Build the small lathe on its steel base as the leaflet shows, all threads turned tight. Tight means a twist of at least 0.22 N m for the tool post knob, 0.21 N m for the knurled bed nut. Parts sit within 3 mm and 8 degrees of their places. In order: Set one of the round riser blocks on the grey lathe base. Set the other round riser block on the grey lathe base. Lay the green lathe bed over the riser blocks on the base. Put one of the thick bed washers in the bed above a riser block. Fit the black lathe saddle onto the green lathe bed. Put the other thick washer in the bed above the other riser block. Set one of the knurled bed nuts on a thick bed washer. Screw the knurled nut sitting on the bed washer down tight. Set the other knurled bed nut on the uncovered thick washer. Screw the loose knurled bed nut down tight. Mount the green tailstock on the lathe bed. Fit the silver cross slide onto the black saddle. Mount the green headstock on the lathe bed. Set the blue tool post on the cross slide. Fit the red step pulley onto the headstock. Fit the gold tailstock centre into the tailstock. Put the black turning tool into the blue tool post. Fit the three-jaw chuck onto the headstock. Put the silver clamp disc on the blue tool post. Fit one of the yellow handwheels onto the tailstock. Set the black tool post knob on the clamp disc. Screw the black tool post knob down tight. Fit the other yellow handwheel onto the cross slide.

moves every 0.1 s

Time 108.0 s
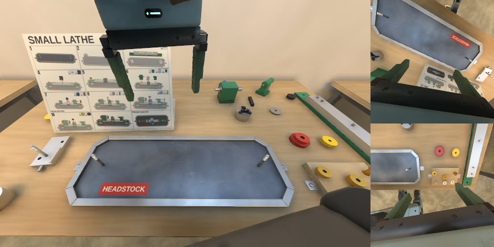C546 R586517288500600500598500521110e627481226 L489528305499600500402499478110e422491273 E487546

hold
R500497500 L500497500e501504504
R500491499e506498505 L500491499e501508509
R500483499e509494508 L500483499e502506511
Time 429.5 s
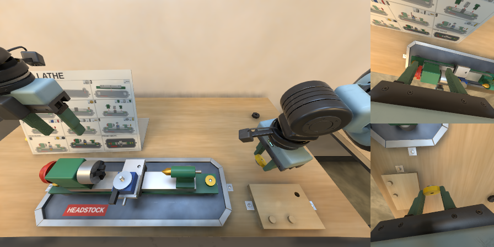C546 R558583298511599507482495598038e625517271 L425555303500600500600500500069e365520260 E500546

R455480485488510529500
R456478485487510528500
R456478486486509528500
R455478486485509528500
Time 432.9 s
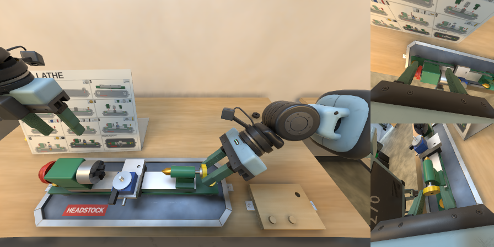C546 R511575285430567477501534594038e624531276 L425555303500600500600500500069e365520260 E500546

R500502500
R500502501
R500503501
R500502502
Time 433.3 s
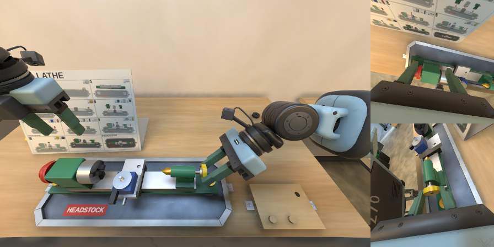C546 R511575285429567476501534594038e624532276 L425555303500600500600500500069e365520261 E500546

R500502503
R500501503
R500500502
hold
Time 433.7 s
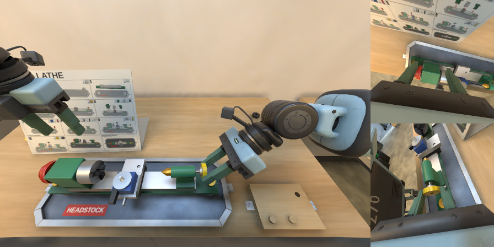C546 R511575286430567476501534594038e624532277 L425555303500600500600500500069e365520260 E500546

R500499501
R500498500
R500498499
R500499498
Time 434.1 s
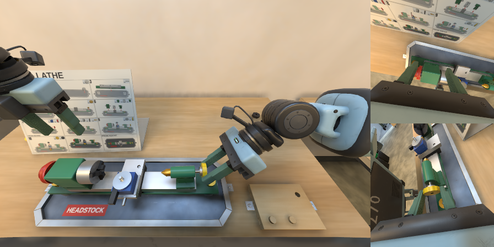C546 R511575286430567476501534594038e624531276 L425555303500600500600500500069e365520260 E500546

R500500498
R500501499
R500502501
hold
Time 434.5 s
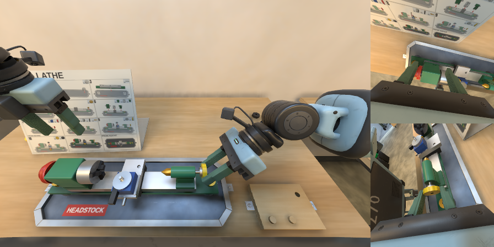C546 R511575286430567476501534594038e624531276 L425555303500600500600500500069e365520260 E500546

hold
hold
R499500500
R498500500e497496502
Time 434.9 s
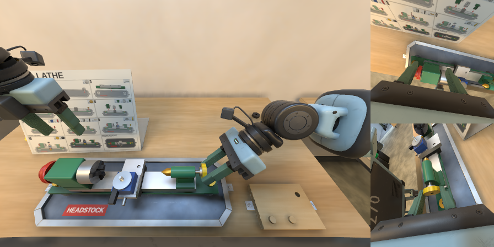C546 R511575286430567476501534594038e624532277 L425555303500600500600500500069e365520260 E500546

R497500500
hold
hold
hold
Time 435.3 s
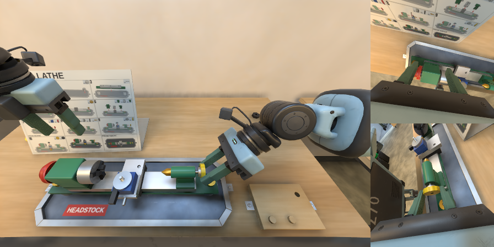C546 R510575286430567476501534594038e623531277 L425555303500600500600500500069e365520260 E500546

R497500500
R494501500
R493501500
R494501500
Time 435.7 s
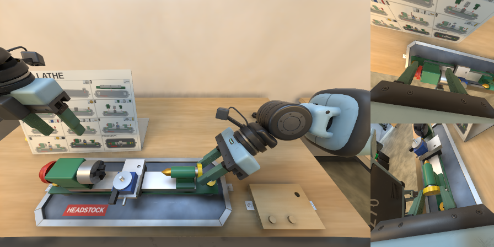C546 R508575286430567476501534594038e622531279 L425555303500600500600500500069e365520260 E500546

hold
R497501500
hold
hold
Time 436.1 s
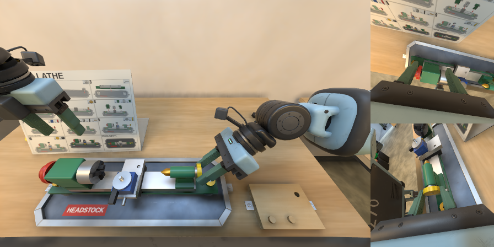C546 R508575286430567476501534594038e621530279 L425555303499600500600501500069e365520260 E500546

R498501500
R499501500500500500515
hold
R500500500
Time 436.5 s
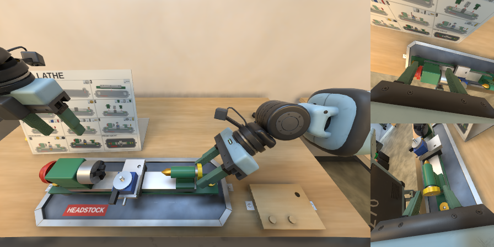C546 R508576286430567476501534594053e621531279 L425555303500600500600500500069e365520260 E500546

hold
R501498500
R503491500
R506484500
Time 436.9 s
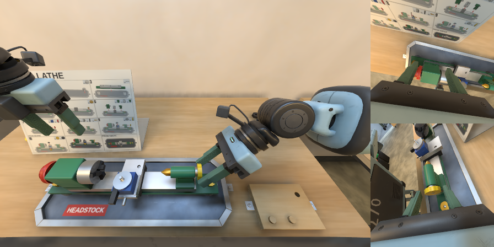C546 R509573286430567476501534594053e622530278 L425555303500600500600500500069e365520260 E500546

R507480500
R509481502501500500500e506491492
R516488512504498498500e505492492
R524496523507495496500e506495492
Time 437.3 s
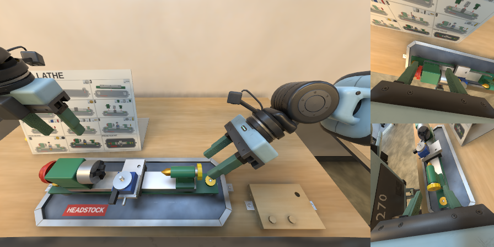C546 R513567288431569477501532595053e625527275 L425555303500600500600500500069e365520260 E500546

R530503533509493494500e504501495
R534507538511491492500e503501497
R536509541511490491500e502500499
R536509541511490491500e500499500
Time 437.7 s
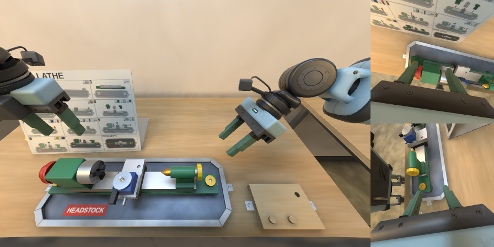C546 R530569305443580480490517598053e626527273 L425555303500600500600500500069e365520260 E500546

R537511541511490491500e497499503
R536511541511490491500
R536512542510490491500
R536512542510489491500
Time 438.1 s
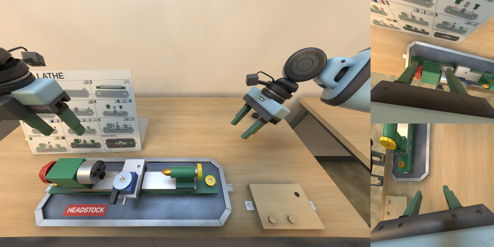C546 R545574322456589485476505597053e624527275 L425555303500600500600500500069e365520260 E500546

R536511541510489490500
R536511541509489490500e490498510
R536511541508489490500e488496511
R536511542508489490500e486498513
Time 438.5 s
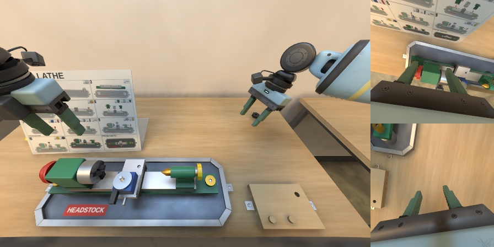C546 R561579340471595490460498591053e620527280 L425555303500600500600500500069e365520260 E500546

R537511542508488490500e485498513
R537512542508488489500
R536511542507488489500
R535514540506488489500
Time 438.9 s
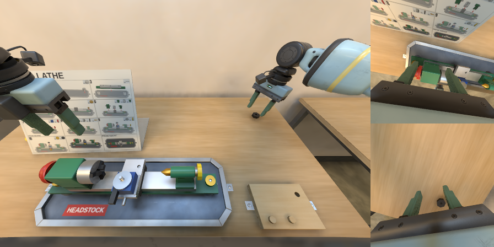C546 R577583357487599495443497582053e613527286 L425555303500600500600500500069e365520260 E500546

R534515539506489490500
R531517536505490490500
R522518527504493493500
R512517516503496495500
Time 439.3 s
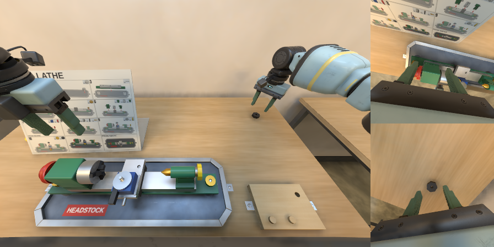C546 R589590369498600499433500574053e603531293 L425555303500600500600500500069e365520260 E500546

R506511508
R502505503501499499500
hold
R499501500
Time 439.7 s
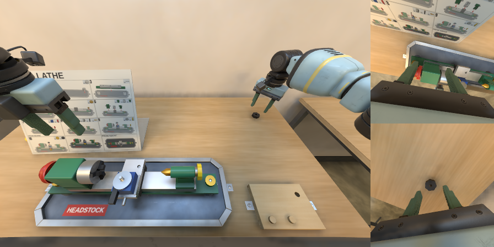C546 R590592370500600500432500573053e601533294 L425555303500600500600500500069e365520260 E500546

hold
hold
R501510498
R502520497e504506498
R502526498e502509499
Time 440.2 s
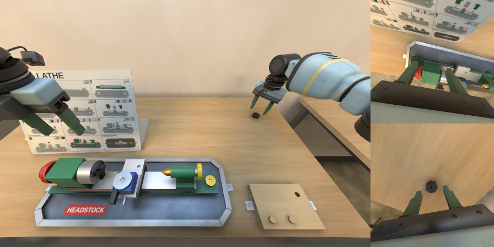C546 R590597370500600500432500573053e602534294 L425555303500600500600500500069e365520260 E500546

R501524499e499509502
R501516500e499508501
R500506500
R500502500
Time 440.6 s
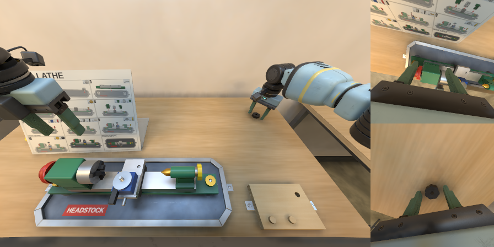C546 R590603369500600500432500573053e602537294 L425555303500600500600500500069e365520260 E500546

hold
hold
R500500500500500500460
R500500500500500500460
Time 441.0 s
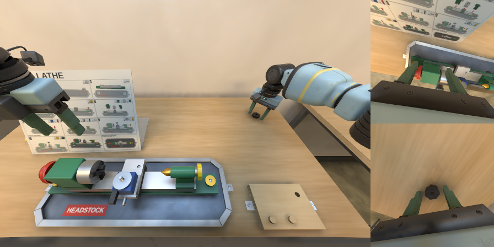C546 R590604369500600500432500573049e602537294 L425555303500600500600500500069e365520260 E500546

R500500500500500500460
R500500500500500500464
hold
hold
R500492500
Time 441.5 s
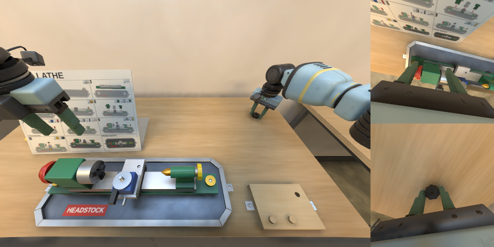C546 R590604369500600500432500573035e602537294 L425555303500600500600500500069e365520260 E500546

R499484499
R493479497500497500500
R485479495500493500500
R473477491500487500500
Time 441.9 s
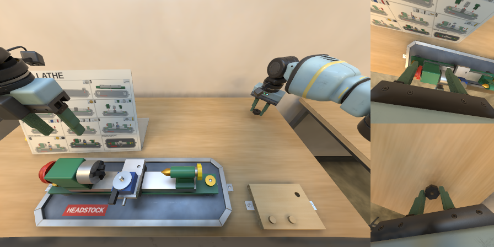C546 R587596368500600500428500570035e603533293 L425555303500600500600500500069e365520260 E500546

R462476487500482500500e502484497
R456477484499480500500e497484500
R454478484499479500500e493486502
R454479484500478500500e492489503
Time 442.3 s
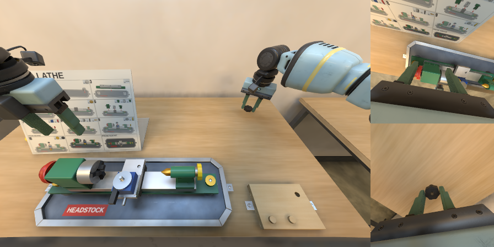C546 R570586363500600500412500547035e603527293 L425555303500600500600500500069e365520260 E500546

R454480484500478500500e490488503
R454480484500478500500
R454480484500478500500
R454480484500478500500
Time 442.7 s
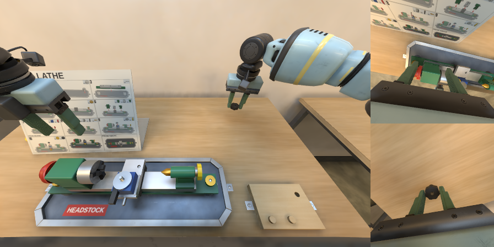C546 R550578356500600500401500516035e597523295 L425555303500600500600500500069e365520260 E500546

R454480484500479500500e478489507
R454481484500479500500e477488506
R454481484500478500500e474487506
R455480484499478500500
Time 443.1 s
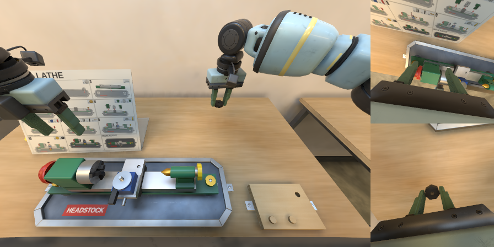C546 R530569349500600500401500484035e587517297 L425555303500600500600500500069e365520260 E500546

R454479485500478500500
R454481484500478500500
R455481484500479500500
R459483486500481500500e469490501
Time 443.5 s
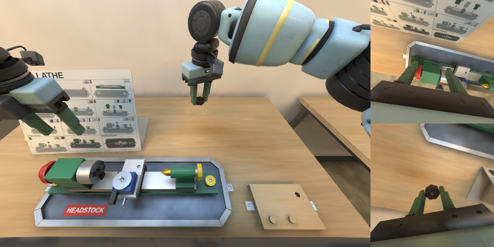C546 R510560343500600500412500453035e574514300 L425555303500600500600500500069e365520260 E500546

R465485488500484500500e471490500
R475489492500489501500e481494499
R485494495500493501500
R494497498500496500500
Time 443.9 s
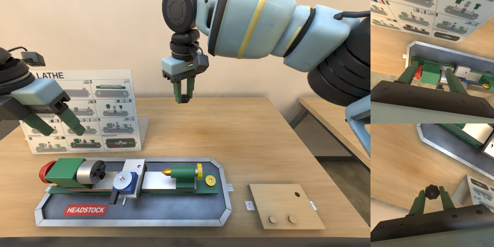C546 R499556339500600500422500438035e565511300 L425555303500600500600500500069e365520260 E500546

hold
hold
hold
B494503500
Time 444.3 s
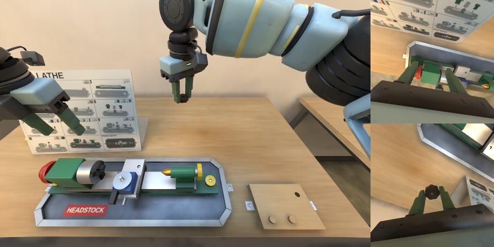C546 R498555339500600500423500437035e564511299 L425555303500600500600500500069e365520260 E500546

B485509500
B474516500
B464522500
B455527500
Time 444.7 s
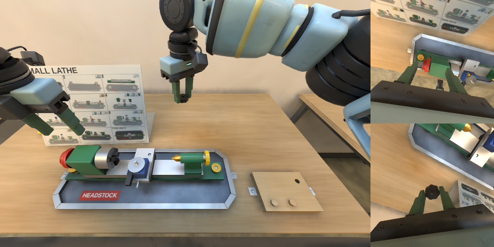C546 R498555339500600500423500437035e565511302 L425555303499600500600501500069e366520263 E500546

B449530500
B445532500
B444533500
B445533500
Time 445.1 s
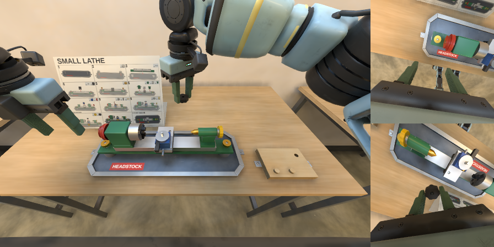C546 R498555339500600500422500437035e566511303 L425555303500600500600500500069e367520264 E500546

B448531500
B453528500
B461523500
B470517500
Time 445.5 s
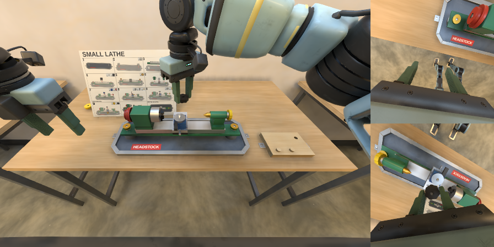C545 R499555339500600500422500437035e565511302 L425555303500600500600500500069e366520263 E500546

B480512500
B491506500
hold
hold
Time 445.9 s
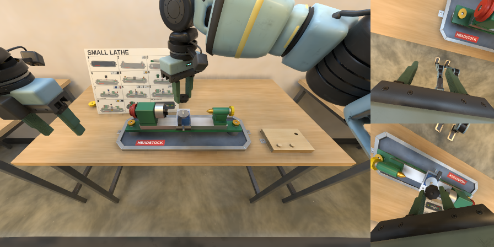C546 R499555339500600500422500437035e564511299 L425555303500600500600500500069e365520260 E500546

hold
hold
hold
hold
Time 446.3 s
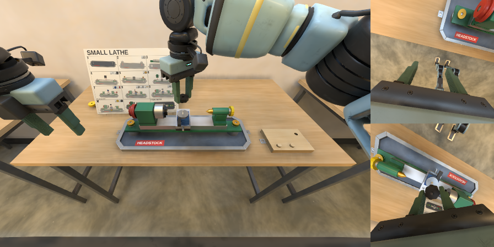C546 R498555339500600500422500437035e564511300 L425555303500600500600500500069e365520261 E500546

hold
R498507500
R496513499
R497517499
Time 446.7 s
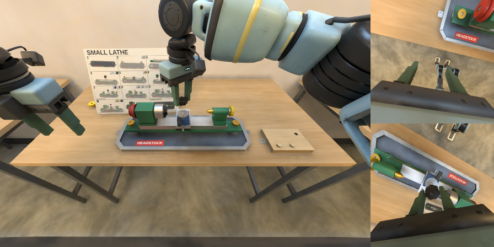C546 R498558339500600500422500437035e564513300 L425555303500600500600500500069e365520260 E500546

R499516500
R500511500
R500505500
hold
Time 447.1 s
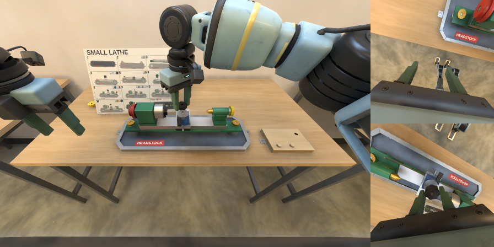C546 R497563339500600500422500437035e564515301 L425555303500600500600500500069e365520260 E500546

hold
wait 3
R502504501
R503509502
R503512502
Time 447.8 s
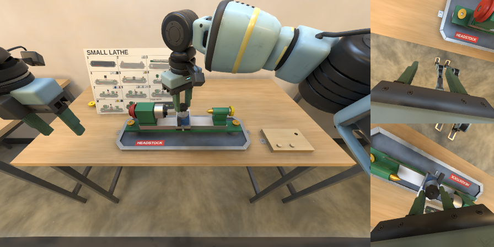C546 R498565339500600500423500437035e565516301 L425555303500600500600500500069e365520260 E500546

R501511501
R500509500
R500508500500504499500
R501504500500525499500e499496499
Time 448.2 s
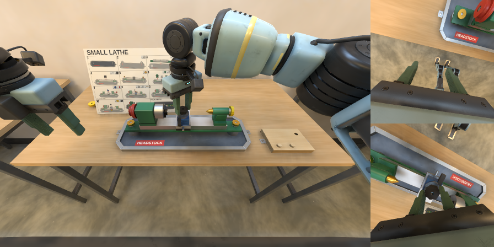C546 R498568339500600500419500442035e565518302 L425555303500600500600500500069e365520260 E500546

R501503500500547500500e500494499
R501503500500557500500
R500503500499559499500e498494498
R500503500499561499500
